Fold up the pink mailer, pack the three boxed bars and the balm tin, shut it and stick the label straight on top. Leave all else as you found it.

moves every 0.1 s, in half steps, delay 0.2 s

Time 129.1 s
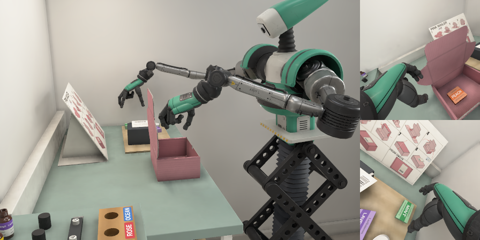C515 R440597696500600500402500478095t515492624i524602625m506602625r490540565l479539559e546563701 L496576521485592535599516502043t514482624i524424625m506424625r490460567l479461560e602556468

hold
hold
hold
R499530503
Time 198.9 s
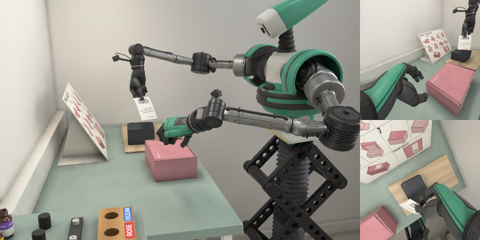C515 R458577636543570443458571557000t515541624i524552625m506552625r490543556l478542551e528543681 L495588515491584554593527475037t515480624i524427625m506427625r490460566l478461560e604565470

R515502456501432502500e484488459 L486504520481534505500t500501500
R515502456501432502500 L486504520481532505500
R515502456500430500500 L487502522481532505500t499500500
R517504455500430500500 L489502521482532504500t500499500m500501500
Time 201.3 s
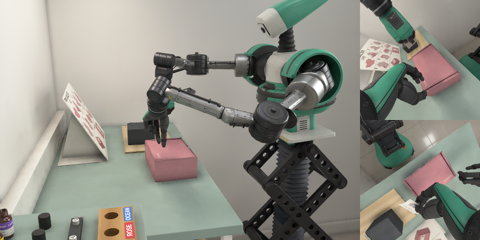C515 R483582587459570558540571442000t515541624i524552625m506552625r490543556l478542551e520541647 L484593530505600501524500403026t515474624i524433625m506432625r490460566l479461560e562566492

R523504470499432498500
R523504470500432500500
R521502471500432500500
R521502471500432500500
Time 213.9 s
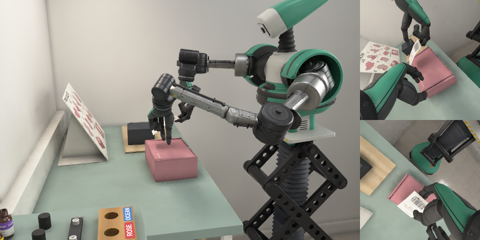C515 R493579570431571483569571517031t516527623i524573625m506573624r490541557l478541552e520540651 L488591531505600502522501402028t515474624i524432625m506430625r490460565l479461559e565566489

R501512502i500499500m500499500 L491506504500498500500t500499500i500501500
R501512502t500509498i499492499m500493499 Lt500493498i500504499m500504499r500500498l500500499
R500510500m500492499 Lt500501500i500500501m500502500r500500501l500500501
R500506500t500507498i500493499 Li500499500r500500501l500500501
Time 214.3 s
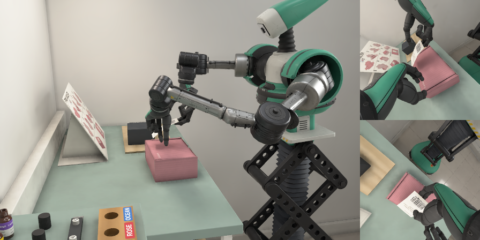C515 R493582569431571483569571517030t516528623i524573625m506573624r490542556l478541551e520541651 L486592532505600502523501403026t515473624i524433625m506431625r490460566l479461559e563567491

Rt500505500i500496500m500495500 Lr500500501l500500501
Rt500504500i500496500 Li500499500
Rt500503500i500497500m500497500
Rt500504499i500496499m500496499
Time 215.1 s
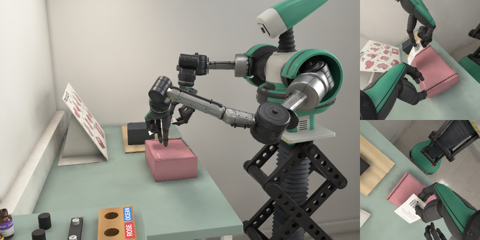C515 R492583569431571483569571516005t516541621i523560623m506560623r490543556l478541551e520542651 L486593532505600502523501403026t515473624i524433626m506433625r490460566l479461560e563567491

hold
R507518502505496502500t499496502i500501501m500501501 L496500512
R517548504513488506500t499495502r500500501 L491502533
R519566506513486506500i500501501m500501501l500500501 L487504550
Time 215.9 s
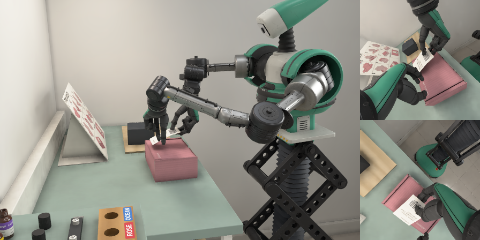C515 R495595570430570483565571526006t515538623i523559624m506559624r490543557l478541552e520546650 L483593540506600502523501403026t515473624i524433626m506433625r490460566l479461560e560567495

R500500500t501505498m500498499
Rt500499500i500501500m500501500
R500498500t500499500i500501500m500500501 L502500495
R498492501504498499500t500501500i500499500m500499500 L503498486497496499500
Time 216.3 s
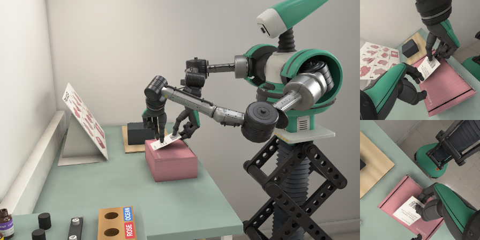C515 R496599570430570483565571526000t516543621i523556624m506556623r490543556l478541551e520547651 L482594546506600502522501403026t515473624i524433626m506433625r490460566l479461560e558568498

L504498488496496500500
R504506499t500502500 L497500514
R507520502502500499500t500503500i500498500m500498500 L490508547
R505522502 L482516577
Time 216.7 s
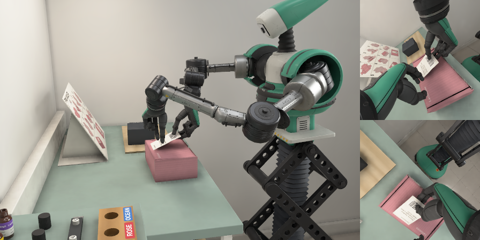C515 R496598570431570483565571528000t516542621i523556624m506556623r490543556l478541551e520546650 L483594544506600501524499403026t515473624i524433626m506433625r490460566l479461560e558568497

R503516503t500504499i499497499m500497499 L481526586500498500500
R503508501t500505499i499496499m500497499 L483530575
Rt500505498 L489532551
Rt501506498m500497499 L495532527
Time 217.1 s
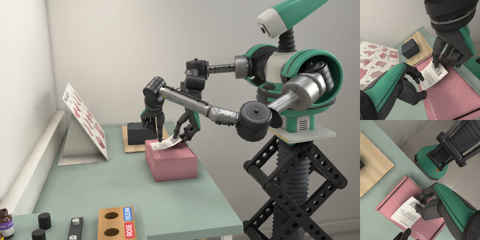C515 R497602571431571484565570528000t516543622i523556624m506555624r490543556l478541551e520548650 L479598559506600500525499403026t515473624i524433626m506433625r490460566l479461560e553569506

Rt501507498i500496499m499496499 L499530509
L500528500
R500500500t501507497i499495498 L500522500
Rt501508497i499494498m500495498 L500512500
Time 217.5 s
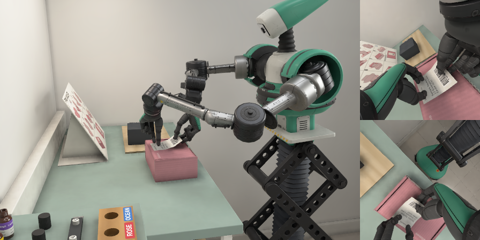C515 R497602571431571484565570528000t516543622i523555625m506555624r490543556l478541551e520548650 L478604564506600500525499403026t515473624i524433626m506433625r490460566l479461560e552571509

Rt501509497
Rm500496498 L501508497m500498502
Lm500497502
R500500500 L501504497499502498500t500502500i500498500m500495502
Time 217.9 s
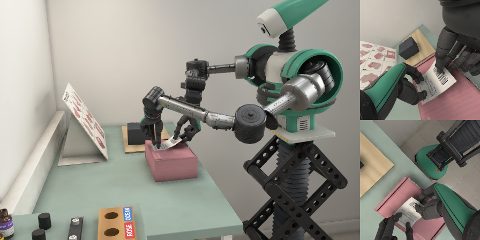C515 R497602571431571484565570528000t516543623i524555625m506554624r490543556l478541551e520548650 L478606564505600501525500403025t515474624i524433625m506434624r490460566l479461560e553572509

R500502500 L502494495499508498500i500497500
R500504500 L509486496497514499500i500498500m500494502
R500504500 L527484503500524500500
R500502500 L535496508500530500500m500501500
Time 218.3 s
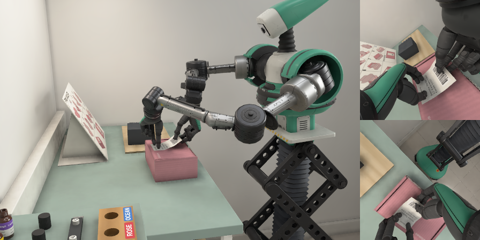C515 R497603571431571484565570528000t516543623i524555625m506554624r490543556l478541551e520549650 L478605564506600501521499402029t515475624i524431625m506431626r490460566l479461560e552572509

L526518505500524500500m500502499
Rt500510496i498493498 L511528502499514498500
hold
L501514497
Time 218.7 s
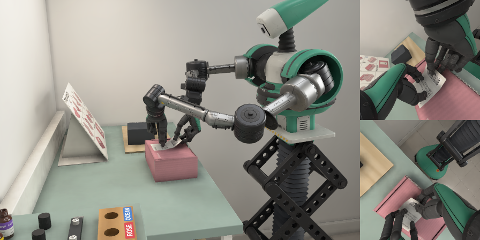C515 R497603571431571484565570528000t516543623i524555625m506554624r490543556l478541551e520549650 L483606565505600500505499400030t515475624i524431625m506430626r490460566l479461560e552572509

hold
hold
Rt501506497i499496498m500497499 Lm501500501
Rt500501500i500499500m500499500 Lm501498501
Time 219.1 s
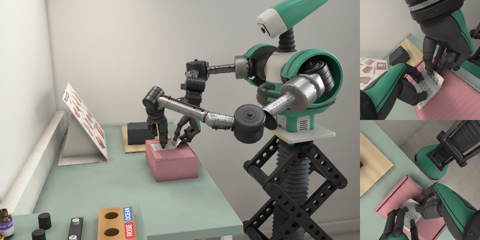C515 R497603571431571484565570528000t516543623i523555625m506554624r490543556l478541551e520549650 L483606565506600500503500400029t515475624i523431625m506431624r490460566l479461560e552572510

Rt500499500i500501500m500501500 Lt500496499i500501500m500501500r500500499l500500499
Rt500499500i500502500m500502500 Lt501491499i500503500m500502500r500500497l500500497
R500500500t500498500i500503500m500502500 Lt501489498i500504499m500504499l501500497
Rt500497500i500503500m500502500 Lt500503501i500499501m500499501r500500501l500500501
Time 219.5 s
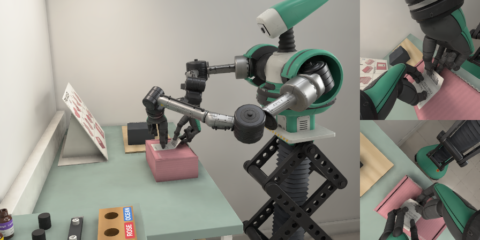C515 R497603571431571484565570528000t516542623i523557626m506556625r490543556l478541551e520549650 L483606566506600500503500400025t515472624i523432625m506432624r490460565l478461559e552573510

Rt500493501i500506500m500506500r500499502l500499501 Ll500500502
Rt499492501i500506500m500507500r500499504l500499503 Lm500496502
Rt499493501m500506500r500497505l500498506 Lt499505501
Ri501503499m500502500r500499506 Lt499505500i501499500m500496502
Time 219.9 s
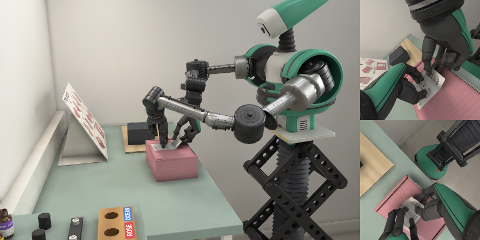C515 R497603571431571484565570528009t516537624i523562626m506560625r490542557l478541551e520549650 L483606565506600500503500400024t515472624i523432625m506433624r490460566l478461559e552573510

R503498501t500497500i501501499m500499500
R505498502r500501503l501500502 Lt499504500
R510498503t500499500i500499500r500500502 Lt500503500
R510498503i500498500r500500502l500500502 L499514498497500499500m500496503
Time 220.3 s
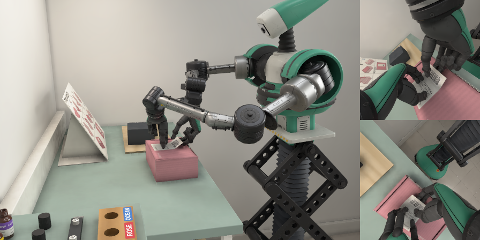C515 R497603571431571484565570528018t515532624i524565625m506563625r490540563l478539557e520549650 L483606565506600500503500400029t515476624i524431625m506432624r490460566l478461559e552573510

R510498503l500500502 Lm500495503
R510498503 Lt500500501
R510500503 Lm500494503
R509500501 Lt500499501
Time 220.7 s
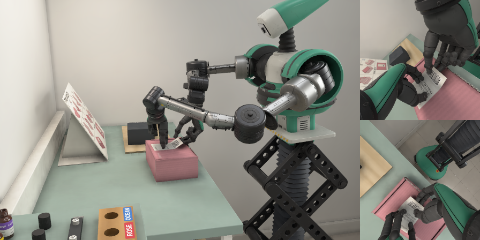C515 R500603571431571484565570528017t515531624i524563625m506563625r490541566l478539559e520549651 L483606565505600500502500400030t515478624i524431625m506433624r490460566l478461559e552573510

R507500502 L499514498t500499500m500494503
R504498500
R500500500 Lt500499500m500493503
hold
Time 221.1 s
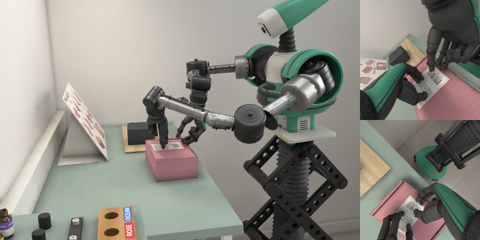C515 R502602572431571484565570528017t515531624i524563625m506563625r490541566l479539560e520549651 L483606565505600500502500400030t515477625i524431625m506432625r490460566l478461559e552572510

Lt500498500
hold
Lm500493503
R496500500 Lt501498499m501492503
R496502500
hold
Li499500500m500492504
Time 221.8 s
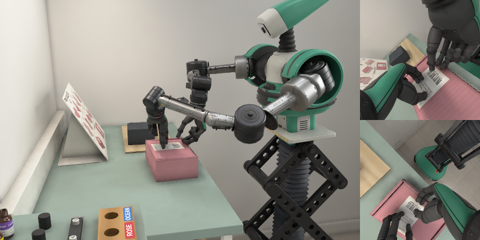C515 R502602572431571484565570528017t515531624i524563625m506563625r490541566l479539560e520549651 L483606565505600500502500400030t515476625i524431625m506432625r490460566l478461559e552572510

Lt500501500
R498498501t500498500i500502500m500502500 Lt499503500i499499500m500490504
R508478510t500493500i500507500m500507500 L497504499499492498500m500489504
R519450523t500498500i500502500m500502500 L492490496502482499500i500499500m500488504
R521438544t500494500i500505500m500506500 L479488495502474499500e502492489
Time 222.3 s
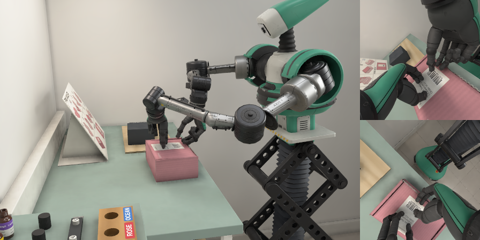C515 R502602572431571484565570528019t515530624i524564625m506564625r490541566l479539560e520549651 L483606565505600500503500400030t515476624i523430625m506432625r490460566l478461559e552573510

R511442564t500498500i500501500m500502500 L463494493500470500500m500496500
R502448574t500493500i500507500m500507500 L468504495500478500500m500506497
R495450577t500498500i500501500m500501500 L484516497m500508497
R488452577t500494500i500506500m500506500e520474571 L496516500
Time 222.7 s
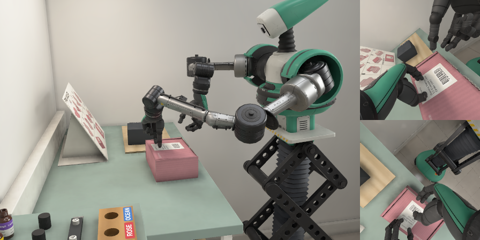C515 R505590582431571483565570528030t515525624i524569625m506570625r490541566l479539560e521544660 L478605564505600502521501402036t515477624i523430625m506421628r490460566l478461559e553572508

R486454576t500499500i500501500m500501500 Lt500501500i500498500
R481456575t500493500i500507500m500507500 L503502497
R477460575 L507490497
R480472555 L522488502
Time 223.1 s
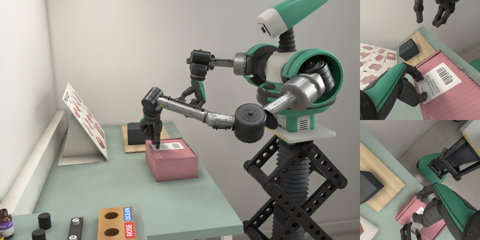C515 R503580598431571483565570528039t515520624i524574625m506574625r490541566l479539560e525540675 L477606564505600503522502403035t515478624i523429625m507427625r490460566l478461559e552572509

R492488524 L541492508
L553500510m500499500
L555502509
L540508509
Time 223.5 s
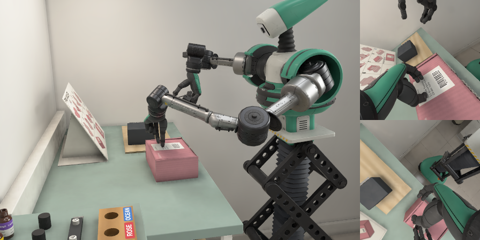C515 R500575608431571483566570528049t515515624i524579625m506579625r490541566l479539560e530538685 L483605565505600502522501403035t515478624i523428625m506429625r490460566l478461559e555573506

L519518506
L503518503
L500510500t500502500i500499500m500498500
L502500499m500497501
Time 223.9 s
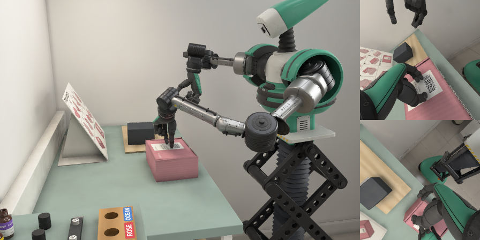C515 R500575607431571484566570528049t515515624i524579625m506579625r490541566l479539560e530538685 L490606567505600503522502403035t515478624i523428625m506429625r490460566l478461559e560577502

L506488500m500496501
L520484503
L540490509m500499500
L537508507m500501500
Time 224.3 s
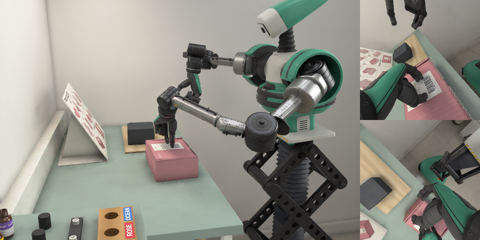C515 R500575607431571484566570528049t515515624i524579625m506579625r490541566l479539560e530538685 L491605567505600502522501403038t514480624i523427625m506426625r490460566l478461559e560577501

L519520506
R500498500 L504520500
Lt501502500i500498500m500499500
L499480498t501503501i500497500m500496501
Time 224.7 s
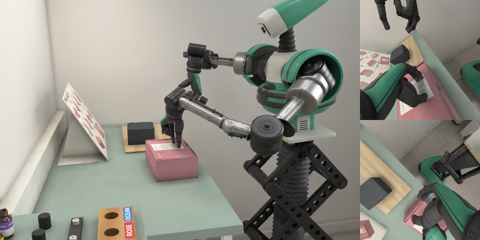C515 R500575607431571484565570528049t515515624i524579625m506579625r490541566l479539560e530538685 L497607569505600503522501403038t514480624i523427625m506427625r490460566l478461559e563578499

L500442494t501502501i500498500
L499418475t500502500i500498500m500497500e487462483
L498424449m500499500
L498442426t500501500i500498500
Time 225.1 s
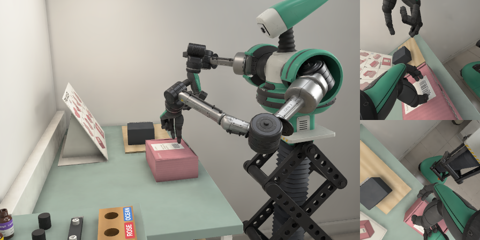C515 R500575607431571484566570528049t515515624i524579625m506579625r490541566l479539560e530538685 L496599568505600503522501402043t515482625i523424625m506423625r490460566l478461559e562577499

L497458412t500501500
L496472405t500501500m500499500
L496480405t500501500
L495488408i500499500
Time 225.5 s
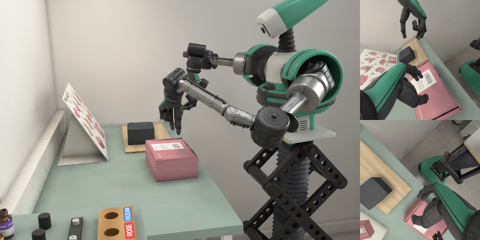C515 R500575607431571484566570528049t515515624i524579625m506579625r490541566l479539560e530538685 L496588552505600503522502403046t515484624i523423625m506423625r490460566l478461559e564570492

L495492414
L498496437
L499498464497500499500
hold
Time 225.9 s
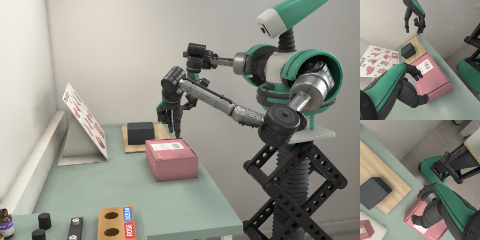C515 R500575607431571484566570528049t515515624i524579625m506579625r490541566l479539560e530538685 L495585533505600503523502403047t515484624i523422625m506422625r490460566l478461559e568568486

L499498498
hold
hold
hold
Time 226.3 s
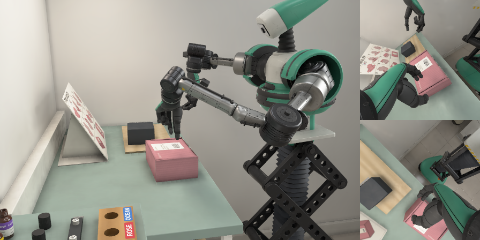C515 R500575607431571484566570528049t515515624i524579625m506579625r490541566l479539560e530538685 L495585530505600502522501403047t515484624i523422625m506422625r490460566l478461559e569567486

R500500500
hold
R503500501
hold
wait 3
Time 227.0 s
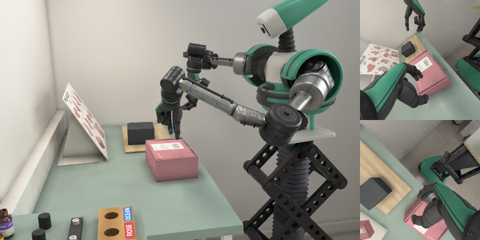C515 R500575607431571484566570528049t515515624i524579625m506579625r490541566l479539560e530539685 L495585530505600502522501403047t515484624i523422625m506422625r490460566l478461559e569567486

hold
hold
hold
hold
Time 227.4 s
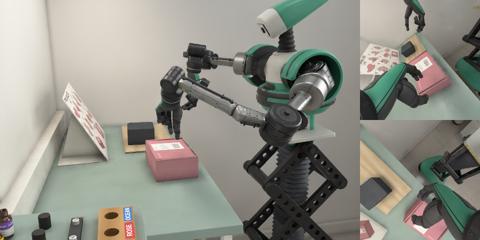C515 R500575607431571484566570528049t515515624i524579625m506579625r490541566l479539560e530539685 L495585530505600502522501403047t515484624i523422625m506422625r490460566l478461559e569567486

hold
hold
hold
hold
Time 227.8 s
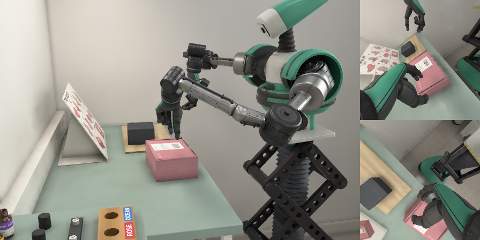C515 R500575607431571484566570528049t515515624i524579625m506579625r490541566l479539560e530539685 L495585530505600502522501403047t515484624i523422625m506422625r490460566l478461559e569567486

done
